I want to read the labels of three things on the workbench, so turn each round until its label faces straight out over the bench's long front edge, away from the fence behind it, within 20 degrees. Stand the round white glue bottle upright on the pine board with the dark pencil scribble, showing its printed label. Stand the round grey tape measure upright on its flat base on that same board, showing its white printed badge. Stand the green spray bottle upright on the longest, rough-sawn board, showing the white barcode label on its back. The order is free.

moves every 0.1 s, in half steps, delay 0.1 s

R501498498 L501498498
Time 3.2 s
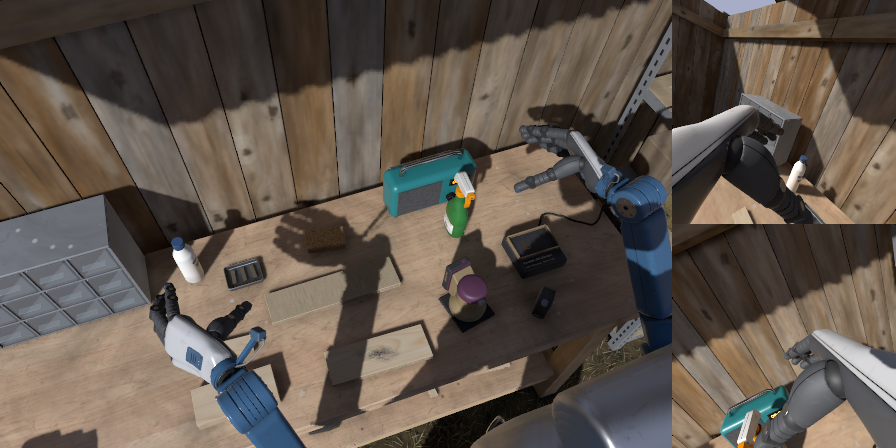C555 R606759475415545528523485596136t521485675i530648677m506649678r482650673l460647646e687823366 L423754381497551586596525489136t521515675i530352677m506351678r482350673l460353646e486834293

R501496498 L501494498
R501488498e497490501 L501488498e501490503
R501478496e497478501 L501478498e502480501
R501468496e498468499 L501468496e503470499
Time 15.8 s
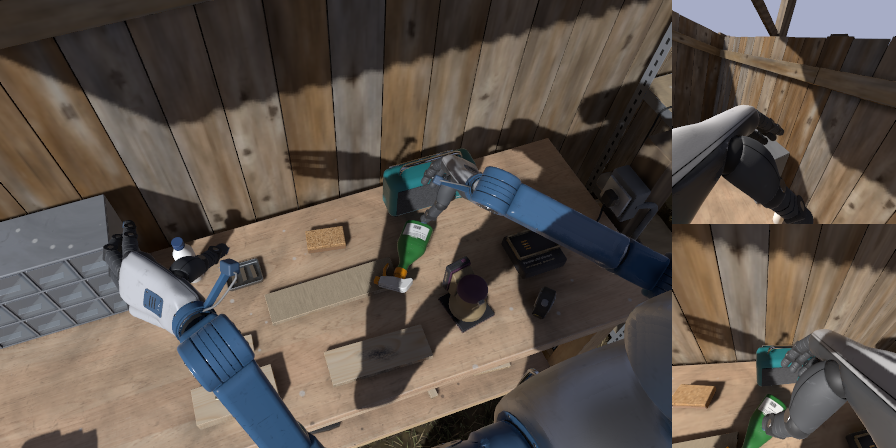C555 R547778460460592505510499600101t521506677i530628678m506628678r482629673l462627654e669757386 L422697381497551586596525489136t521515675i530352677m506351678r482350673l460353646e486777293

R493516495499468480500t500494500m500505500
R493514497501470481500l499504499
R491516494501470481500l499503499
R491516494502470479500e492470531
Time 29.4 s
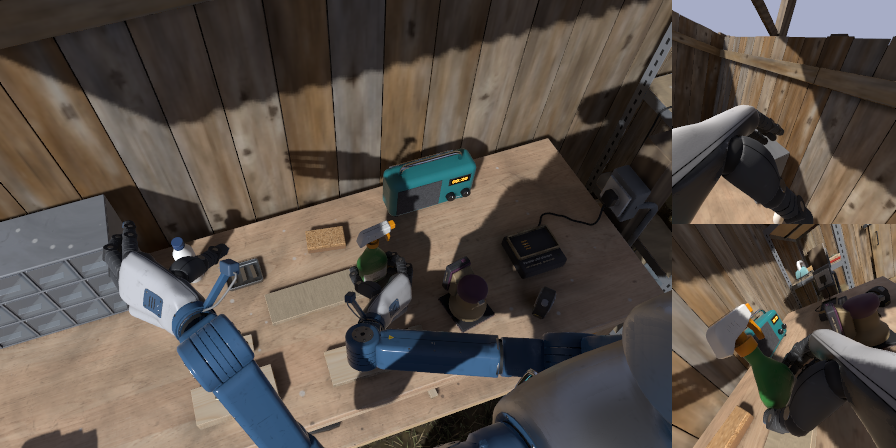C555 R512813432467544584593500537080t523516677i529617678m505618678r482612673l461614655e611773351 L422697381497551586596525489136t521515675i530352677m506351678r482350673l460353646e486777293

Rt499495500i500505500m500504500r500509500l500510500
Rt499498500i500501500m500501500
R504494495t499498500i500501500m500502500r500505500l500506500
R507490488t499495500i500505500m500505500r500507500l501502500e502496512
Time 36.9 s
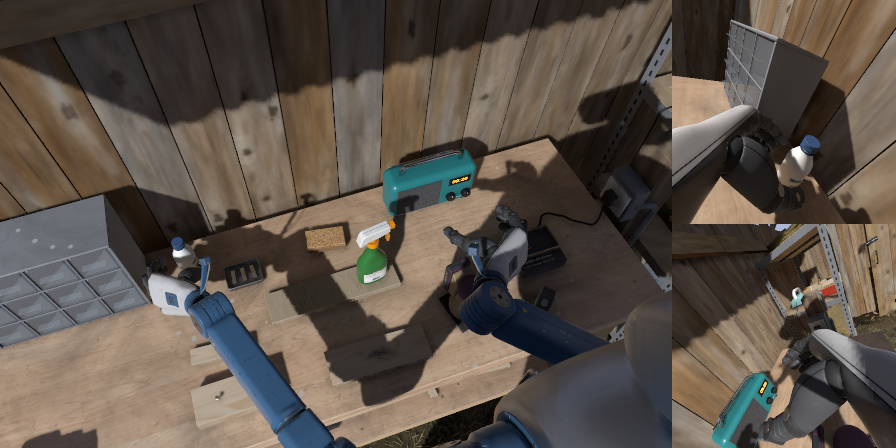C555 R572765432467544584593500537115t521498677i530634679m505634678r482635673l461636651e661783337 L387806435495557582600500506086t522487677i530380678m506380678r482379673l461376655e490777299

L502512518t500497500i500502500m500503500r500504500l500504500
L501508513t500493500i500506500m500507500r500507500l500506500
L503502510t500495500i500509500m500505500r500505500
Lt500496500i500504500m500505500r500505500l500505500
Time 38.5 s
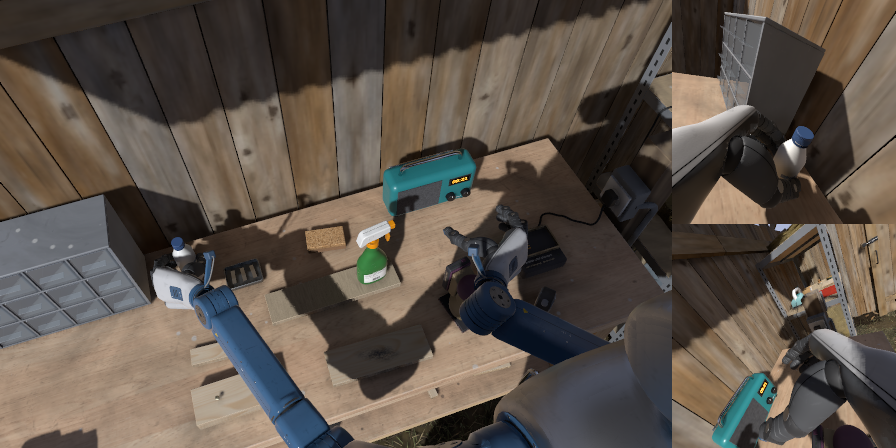C555 R572765432467544584593500537115t521498677i530634679m505634678r482635673l461636651e661783337 L386809440494557582600500507050t521471676i530400678m506399678r483400673l461398655e489776302

Lt500497500i500502500m500501500
Lt501488498i500504499m500501499
Lt502479496i500507498m500502499
Lt501479496i500509498m500504499
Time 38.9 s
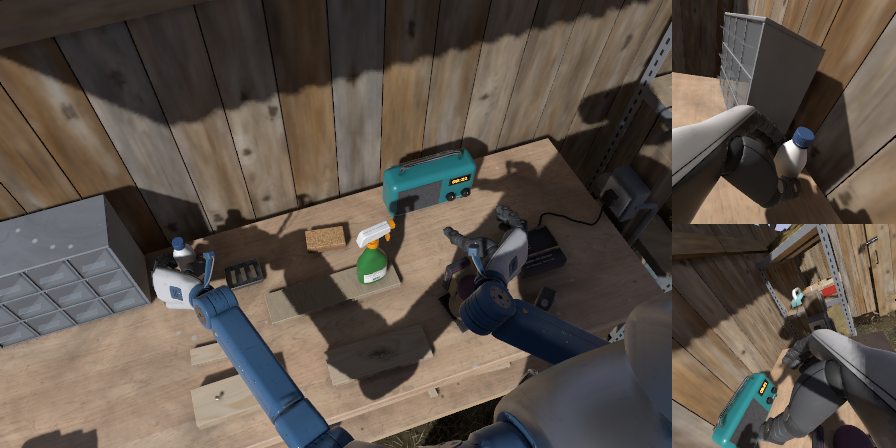C555 R572765432467544584593500537115t521498677i530634679m505634678r482635673l461636651e661783337 L386809440494557582600500507049t521471677i530401678m506400678r483404673l461401655e489776302

L503482499t501480496i500512497m500507498r500501500l500501500
L503464497r500502500l500502500
L507444494500504500500m500508498
L516430487500510500500
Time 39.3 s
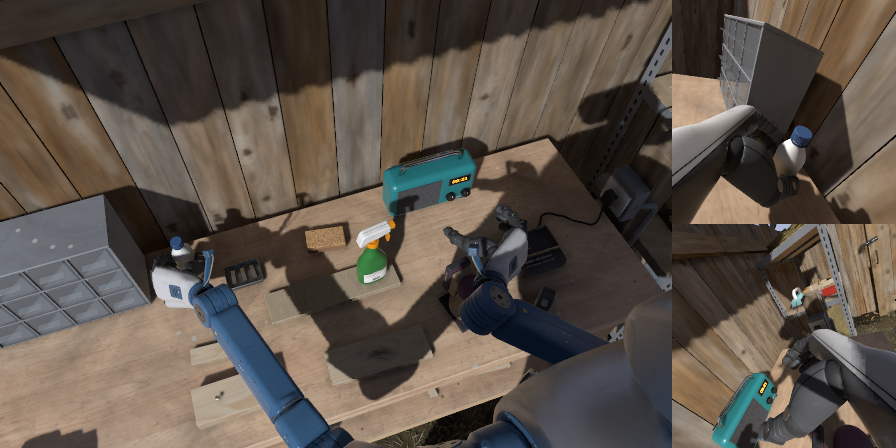C555 R572765432467544584593500537115t521498677i530634679m505634678r482635673l461636651e661783337 L387805440494558582600500507046t521468676i530401678m506399678r483405673l460403655e488776301

L534434475500520500500
L551446464500532500500e431490404
L561466460502538501500e418478388
L562480458503540499500e414466391
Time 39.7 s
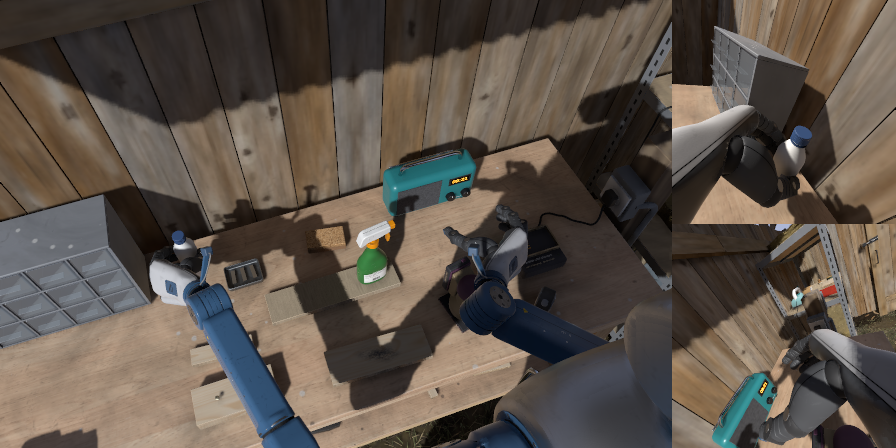C555 R572765432467544584593500537115t521498677i530634679m505634678r482635673l461636651e661783337 L395793434507558581600501491046t521468676i530401678m506400678r483406673l460403655e477775283

L564490459501540498500e412456396
L563492460501542498500e407444403
L563494460501542498500e404430412
L562494458501540498500e400418422
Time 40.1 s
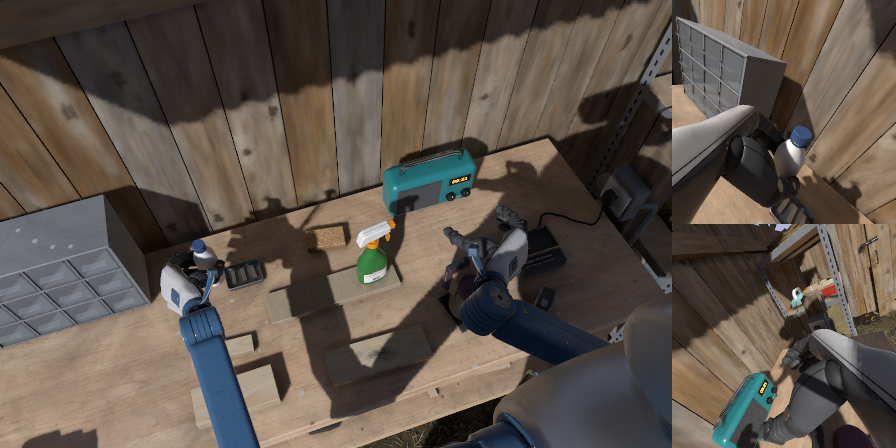C555 R572765432467544584593500537115t521498677i530634679m505634678r482635673l461636651e661783337 L410792426530558576593501463046t521468676i530401678m506400678r483406673l460403655e461765262

L563494456501540498500
L564494459501540498500
L560494462501538498500e413398465
L557496460499536497500e444432478
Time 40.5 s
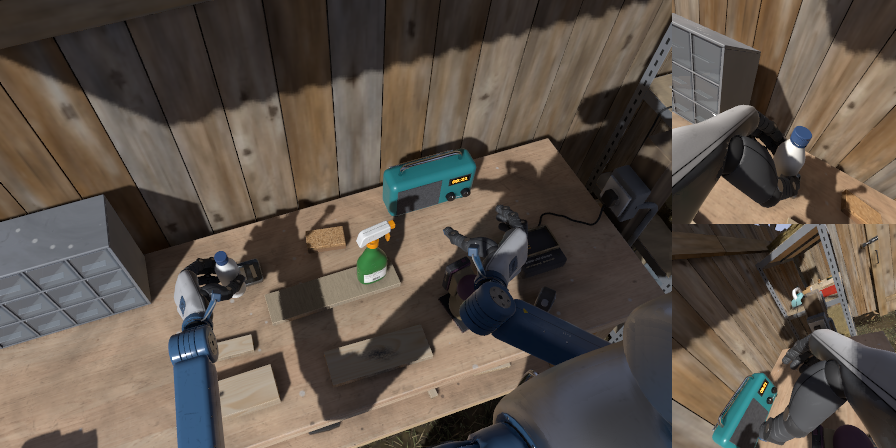C555 R572765432467544584593500537115t521498677i530634679m505634678r482635673l461636651e661783337 L425792417550558565579501439046t521468676i530401678m506400678r483406673l460403655e442746250

L556496462499536497500e473464487
L562496462501538498500
L564492463500538500500
L564492463500538500500
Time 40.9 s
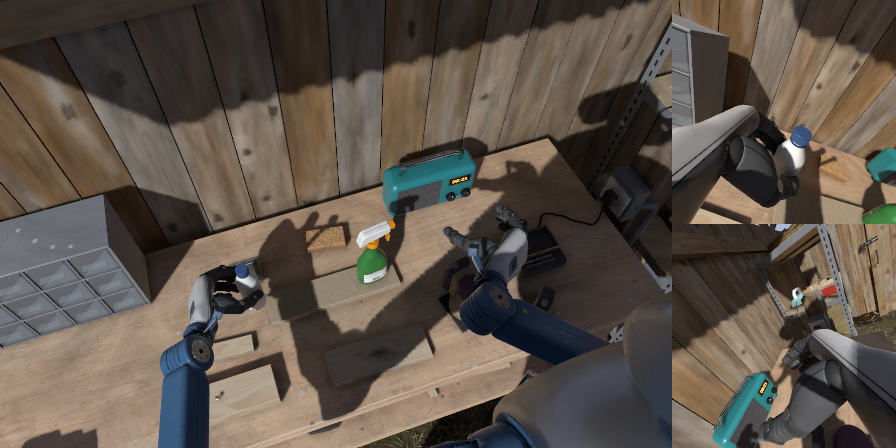C555 R572765432467544584593500537115t521498677i530634679m505634678r482635673l461636651e661783338 L436792409564558551563500422046t521468676i530401678m506400678r483406673l460403655e439741247

L564492463501540498500
L566496464501540498500
L565496466501538498500
L565496466501538498500
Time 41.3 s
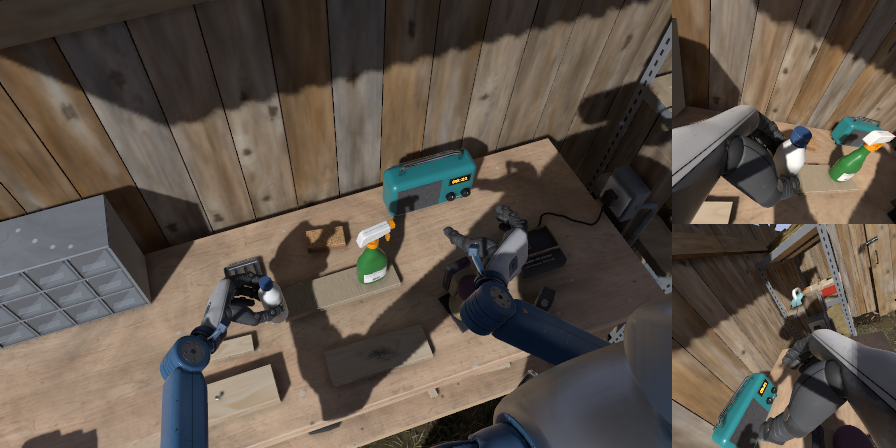C555 R572765432467544584593500537115t521498677i530634679m505634678r482635673l461636651e661783337 L451792400575558532539500408046t521468676i530401678m506400678r483406673l460403655e441744246

L566494464501538498500
L566494464499538497500
L568496464498538499500
L568496464500538500500
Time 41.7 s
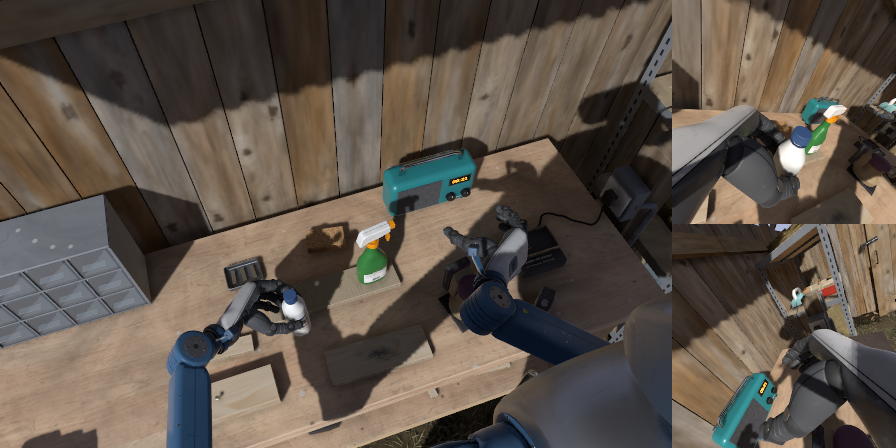C555 R572765432467544584593500537115t521498677i530634679m505634678r482635673l461636651e661783337 L467792390582557507508500400046t521468676i530401678m506400678r483406673l460403655e441745250

L567496466501538498500
L570498465501540498500
L570500465500538500500
L567504466500538500500
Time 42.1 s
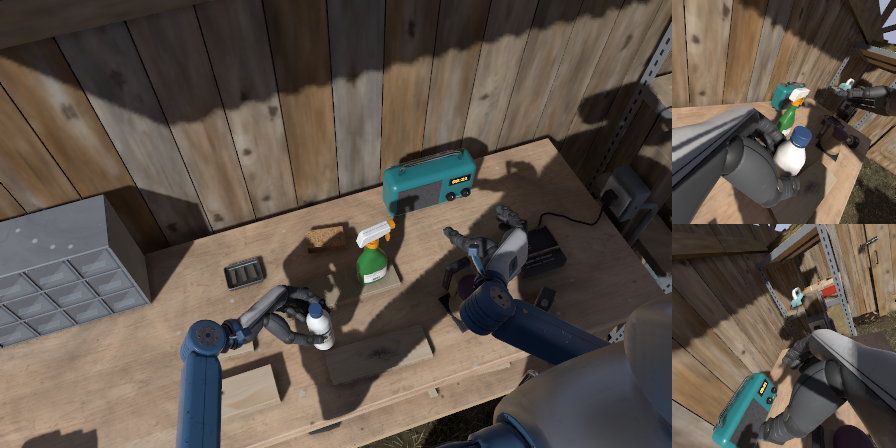C555 R572765432467544584593500537115t521498677i530634679m505634678r482635673l461636651e661783337 L482792382580557484480501402046t521468676i530401678m506400678r483406673l460403655e442747255

L561514470500534500500t503481496i499512498
L551524475498526499500
L533528483498516499500
L514528493500508500500
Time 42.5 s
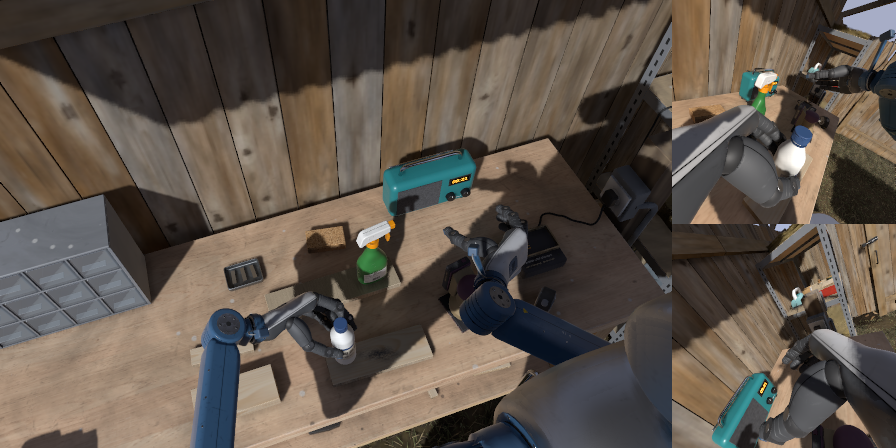C555 R572765432467544584593500537115t521498677i530634679m505634678r482635673l461636651e661783337 L494797375575557466459500409046t522468676i530401678m506400678r483406673l460403655e444750261

L505518498
L503506499
hold
hold
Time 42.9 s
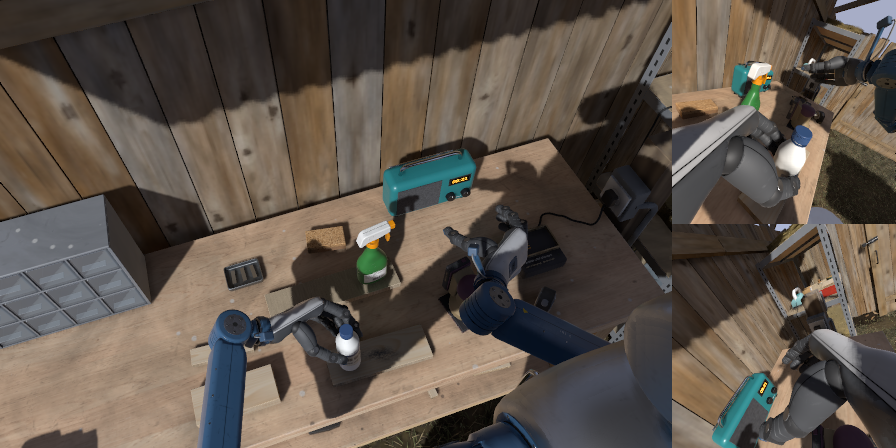C555 R572765432467544584593500537115t521498677i530634679m505634678r482635673l461636651e661783337 L494800374574557465457500410046t522468676i530401678m506400678r483406673l460403655e445751262

hold
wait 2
L503502499501500503500
L503506497504500506500e495496502
L505506498503500508500
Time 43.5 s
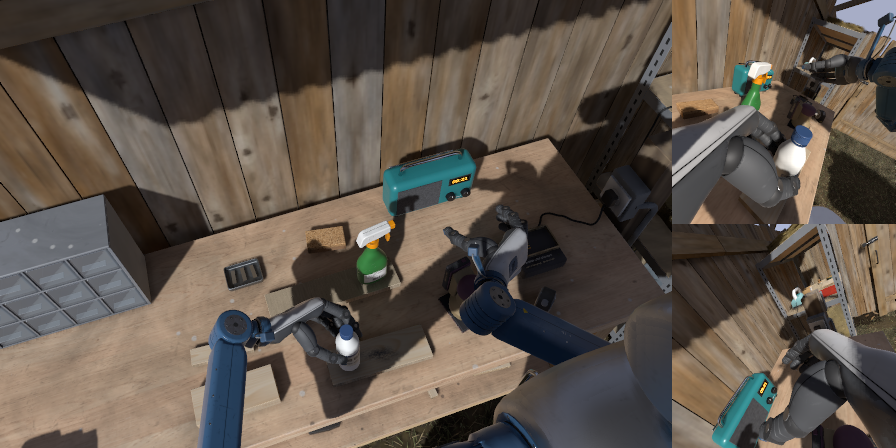C555 R572765432467544584593500537115t521498677i530634679m505634678r482635673l461636651e661783337 L494801374573558465457500410046t522468676i530401678m506400678r483406673l460403655e445751262

L503506497502500505500
L504506500501500503500
L503508499
L503508499
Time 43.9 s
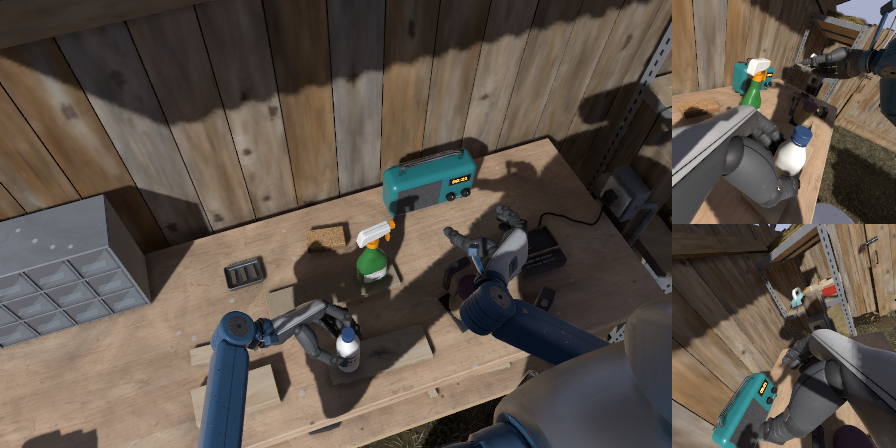C555 R572765432467544584593500537115t521498677i530634679m505634678r482635673l461636651e661783337 L494804374571561466457500410046t522468676i530401678m506400678r483406673l460403655e444751261

L503508499t501481496
L503508499
L503496497
L503494497
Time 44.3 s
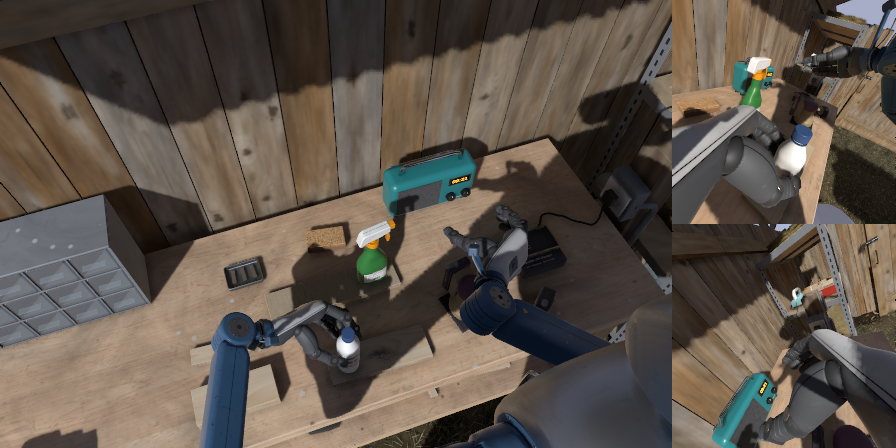C555 R572765432467544584593500537115t521498677i530634679m505634678r482635673l461636651e661783337 L494805374571561466457500410046t522468676i530401678m506401678r483406673l460403655e445751261

hold
hold
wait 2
Lt500490499i500506499m500503499
Lt501500500i500501500m500501500
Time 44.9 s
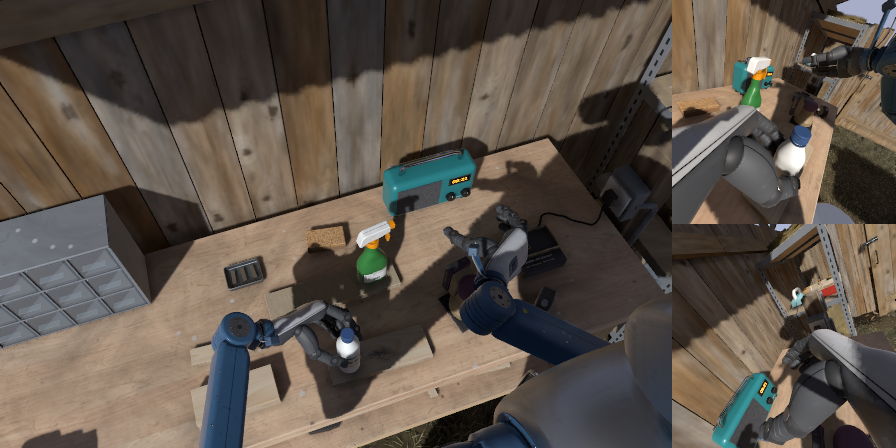C555 R572765432467544584593500537115t521498677i530634679m505634678r482635673l461636651e661783337 L495805374571561466457500410046t522468676i530401678m506400678r483406673l460403655e445751261

Lt500501500i500499500m500499500r500499500l500499500
hold
Lt500500499i500499500m500498500r500498500l500498500
Li500499500r500498500l500498500
Lt500504500i500494500m500495500r500494500l500494500
Lt500506501i500492500m500494500r500490500l500490500
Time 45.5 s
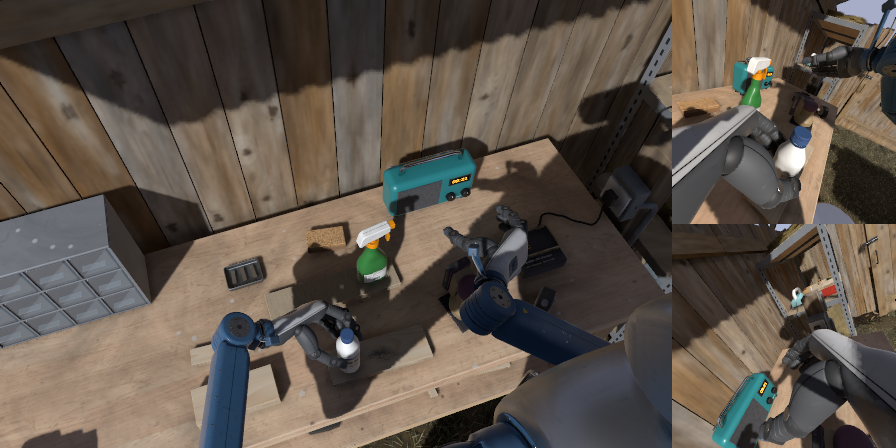C555 R572765432467544584593500537115t521498677i530634679m505634678r482635673l461636651e661783337 L495805374571561466457500410051t522471676i530400679m505398678r483404673l460402655e445751261

Lt500506501i500494500r500489500l500489500
Lt500502500
Lt500498500
hold
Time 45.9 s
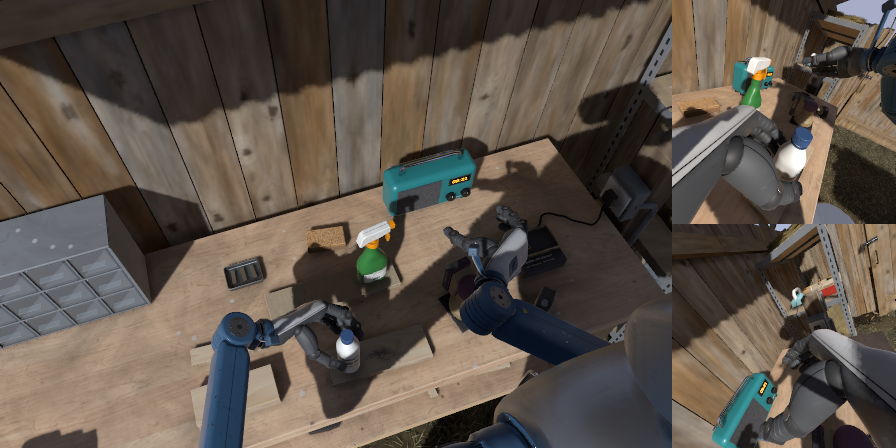C555 R572765432467544584593500537115t521498677i530634679m505634678r482635673l461636651e661783337 L494805374571561466457500410062t522476677i530392679m505392678r482392673l460390655e445751261

L500496500t500501500i500498500m500498500r500497500l501497500
L492492503t500506500i500494500m500494500r500494500l501493500
L482482508t500509500i500491500m500491500r500491500l500490500
L469470513t500511500i500489500m500489500r500490500l500491500
L456458519t500509500m500492500r500492500l500492500
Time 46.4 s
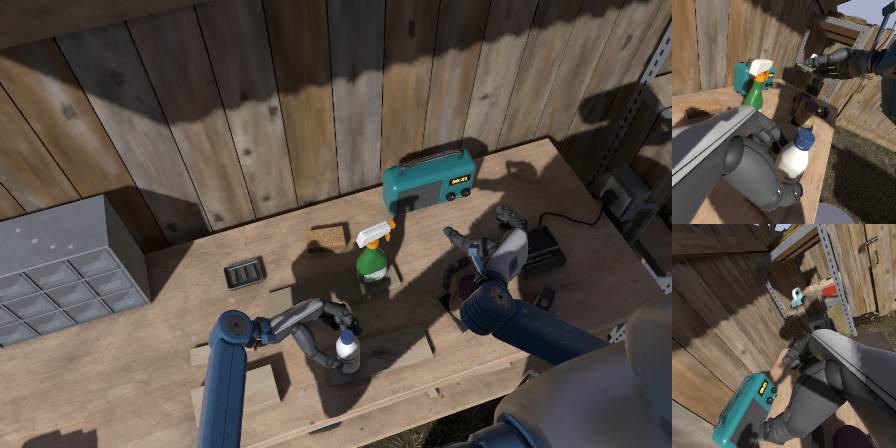C555 R572765432467544584593500537115t521498677i530634679m505634678r482635673l461636651e661783337 L491802376571561466457500410075t522482677i530385679m505385678r482384673l461381655e443750263

L444444527r500495500
L440432528t500502500
L442424527
L449420525
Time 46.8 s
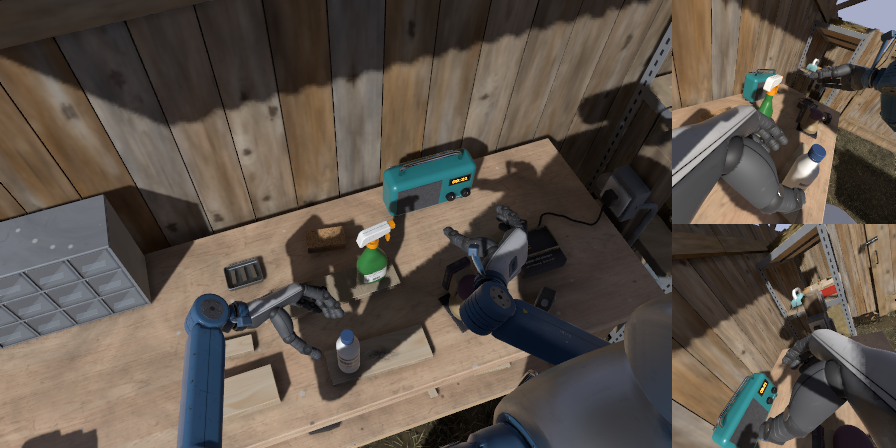C555 R572765432467544584593500537115t521498677i530634679m505634678r482635673l461636651e661783337 L479790382571561466457500410088t521489677i530379679m505379678r482378673l461375655e438744269

L454416523
L460422519
L469434513
L482456508
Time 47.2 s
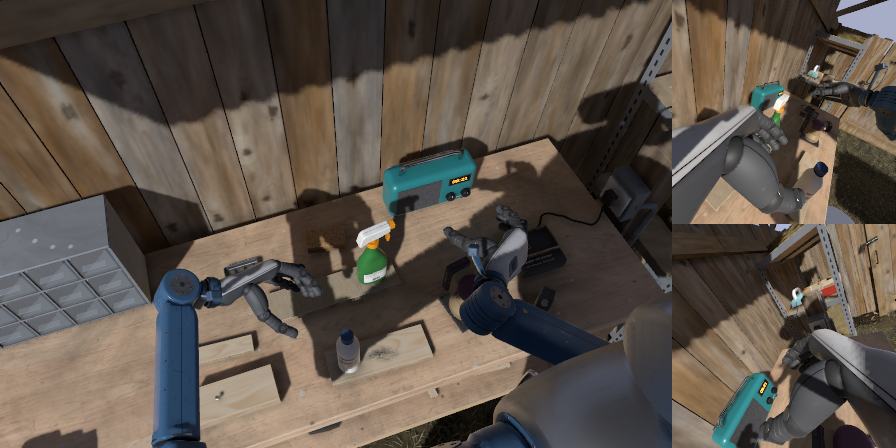C555 R572765432467544584593500537115t521498677i530634679m505634678r482635673l461636651e661783337 L468773387571561466457500410088t521489677i530379679m505379678r482378673l461375655e433739274

L495478502
hold
hold
hold
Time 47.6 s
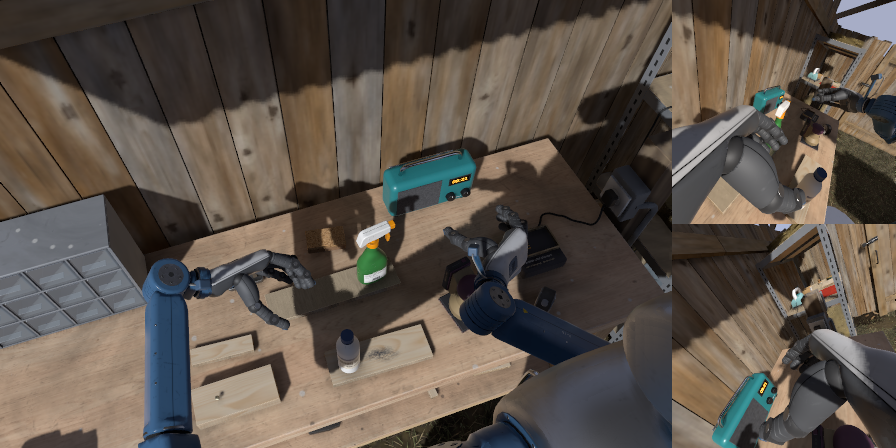C555 R572765432467544584593500537115t521498677i530634679m505634678r482635673l461636651e661783337 L467769387571561466457500410088t521489677i530379679m505379678r482378673l461375655e433738275

L503498499
hold
L504498500
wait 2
L503498499
hold
R506500496m500499500r500499500
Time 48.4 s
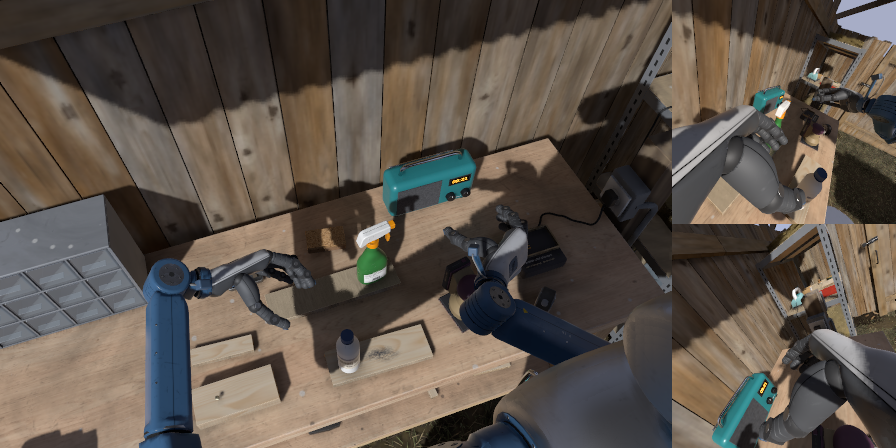C555 R572765432467544584593500537115t521498677i530634679m505634678r482635673l461636651e661783337 L467769388571561466457500410088t521489677i530379679m505379678r482378673l461375655e433738275

R523512490496494499500t500504500i500497500m500496500r500496500l500497501e515506463
R545526484493488497500t500508500i500493500e548504444
R569540472489482496500t500504500i500492500m500496500r500496500l500497501e594492453
R585550465488478493500t500503500i500497500m500495500r500496500l500496502e630476465
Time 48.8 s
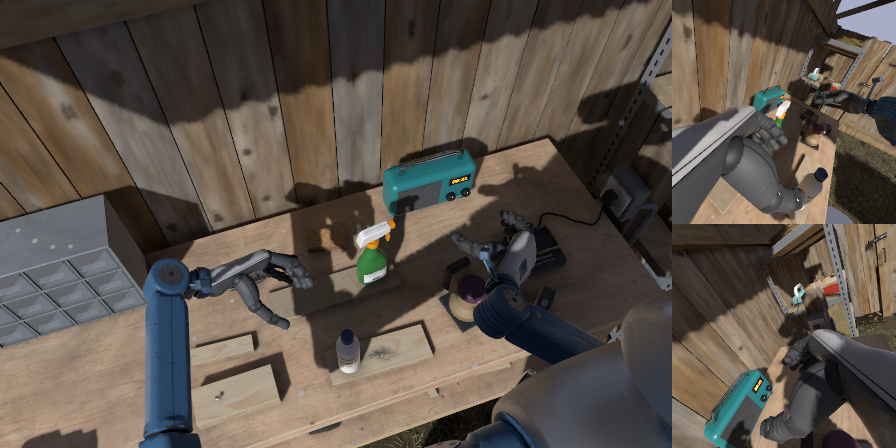C555 R577769429462548579590500543105t521504677i529629679m505631678r482632673l461633652e667784331 L466769388571561466457500410088t521489677i530379679m505379678r482378673l461375655e433738275

R592556463488478493500t500499500i500502500m500500499r500495500l500496502e645462471
R589558464486478492500t500507500i500499500m500499500e644448478
R587556466487476490500t500499500i500501500m500499500r500499500e640436484
R587556466487476489500t500502499i500497499m500497500r500499500e637424490
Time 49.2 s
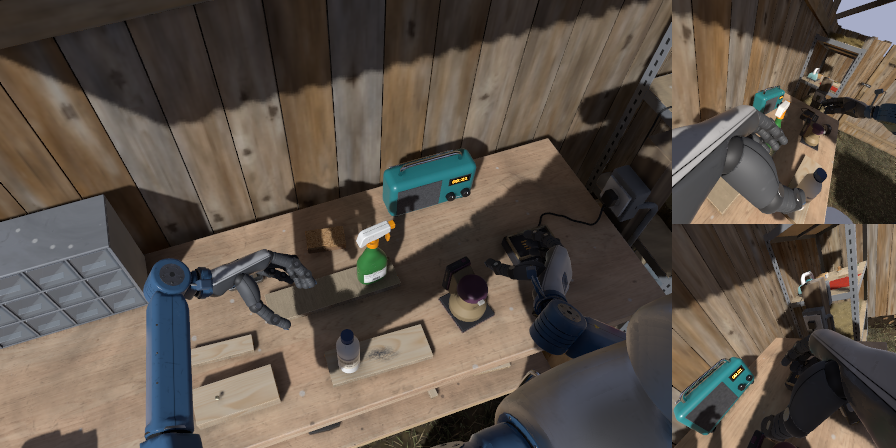C555 R598784420451559565580500560099t521508677i529627679m505628678r482627673l461629654e706772322 L467769388571561466457500410088t521489677i530379679m505379678r482378673l461375655e433738275

R587556466487478489500t500507500i500497500m500497500e631412496
R587556466485478488500t501520500i500491501m500495500e621402503
R587554466488476487500t500501500i500499500m500499500e612394510
R585554465488478487500t500493500i500502500e601392516
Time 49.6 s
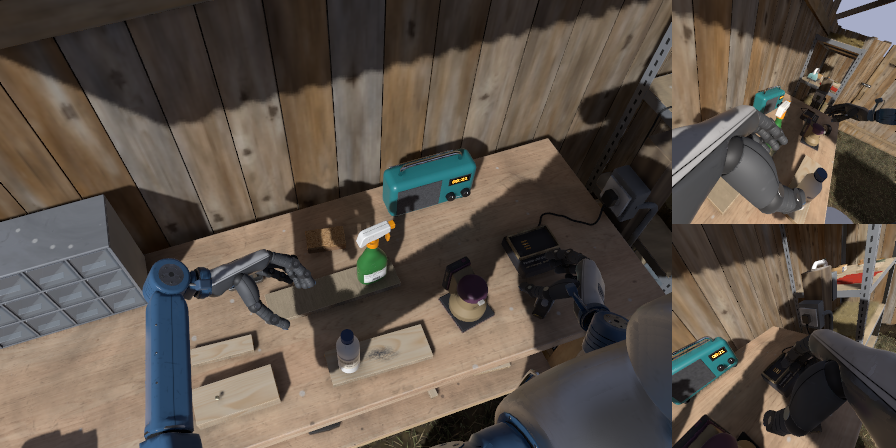C555 R616798412447569549568500574082t522519677i529621679m505624678r482626673l461629654e734750322 L467769388571561466457500410088t521489677i530379679m505379678r482378673l461375655e433738275

R576548470490480487500
R563540476491484490500
R547530480493488491500
R534522485497492492500
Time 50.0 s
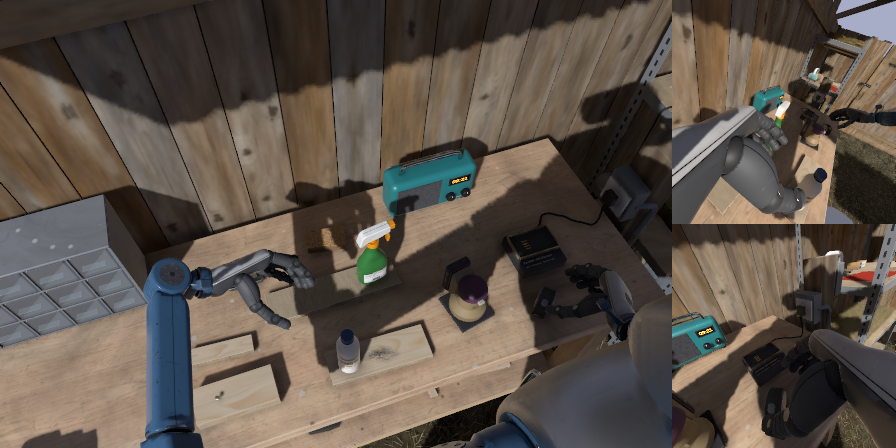C555 R629807406446575539559500581096t521508677i529626679m505625678r482626673l461629654e746734324 L467769388571561466457500410088t521489677i530379679m505379678r482378673l461375655e433738275

R519510490497496497500
R506500496498498499500
R501498498
hold
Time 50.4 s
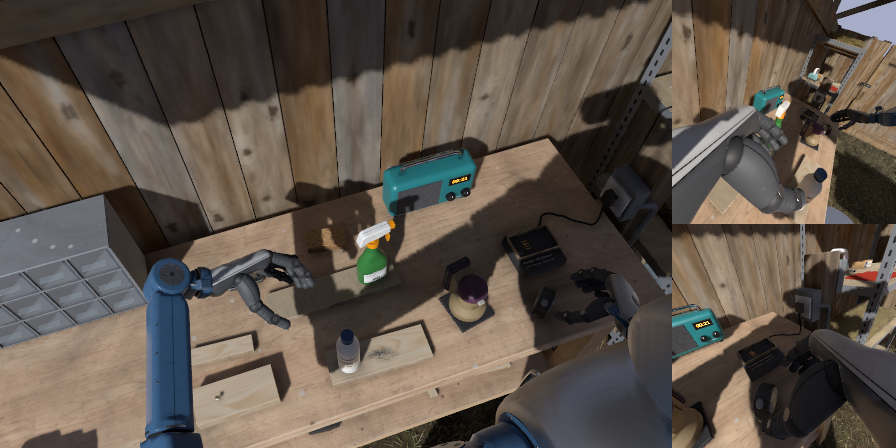C555 R632809404446576536556500583096t521508677i529626679m505625678r482626673l461629654e749728326 L467769388571561466457500410088t521489677i530379679m505379678r482378673l461375655e433738276

hold
hold
hold
R499498497
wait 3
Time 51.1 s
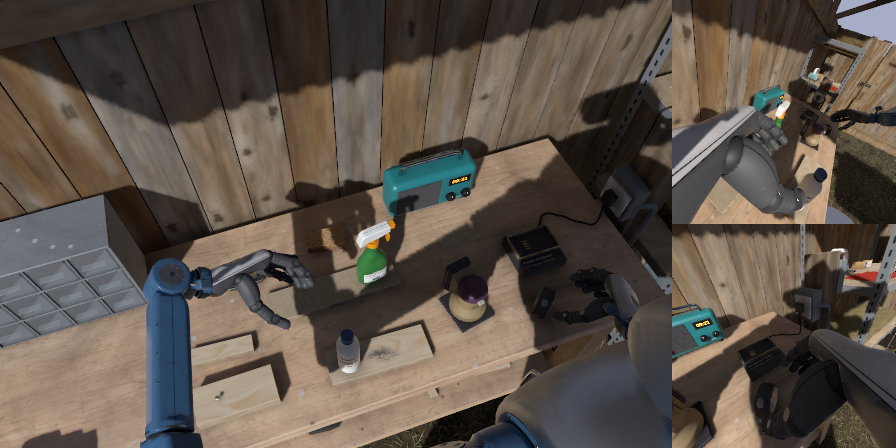C555 R632809404446577536556500583096t521508677i529626679m505625678r482626673l461629654e749729325 L467769388571561466457500410088t521489677i530379679m505379678r482378673l461375655e433738275

R490514504500498500500
R480530513503496499500
R474538518503496499500e473544504
R473538515500496500500
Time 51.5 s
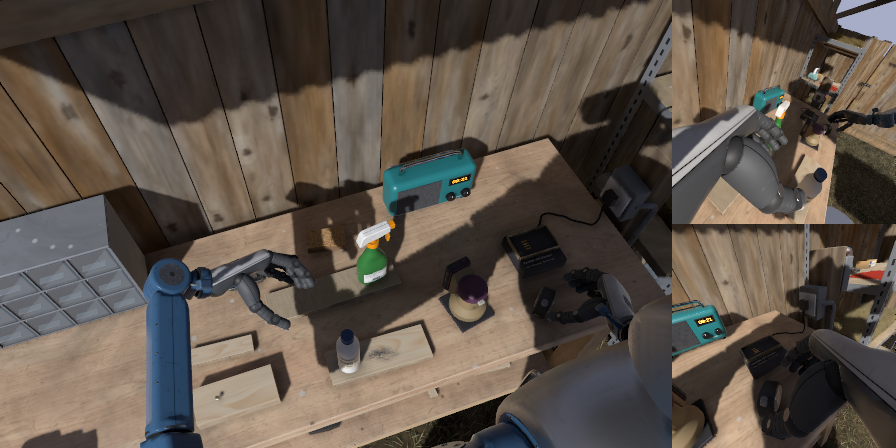C555 R628815407446576535554499584096t521508677i529626679m505625678r482626673l461629654e745735325 L467769388571561466457500410088t521489677i530379679m505379678r482378673l461375655e433738276

R477534515
R481530510t500501500m500498500r500499500l500498501
R487522506t500504500i500497500m500495500r500495500l500495501
R492512503t500508500i500494500l500495501
